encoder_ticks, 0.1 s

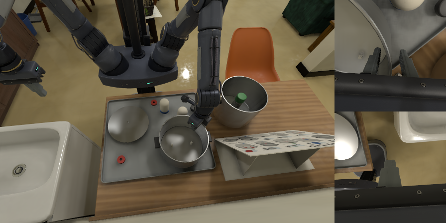R joints -40 7 -48 94 -15 79 -5, 398 -319 290, 0 0 -100, 0 -100 0, 0. L joints -5 36 -14 96 -16 48 44, 491 265 76, 0 0 -100, -65 76 0, 35. Torso joints 518. Base. Camera 784 89 735, -50 6 -86, 11 99 1
1597,2126,1507,3117,1876,2946,1988,0,1994,2461,1884,3136,1871,2590,2548,35,518,0,0,2048

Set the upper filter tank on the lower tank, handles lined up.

1597,2127,1507,3117,1876,2946,1988,0,1993,2462,1883,3134,1872,2592,2552,0,518,0,0,2048
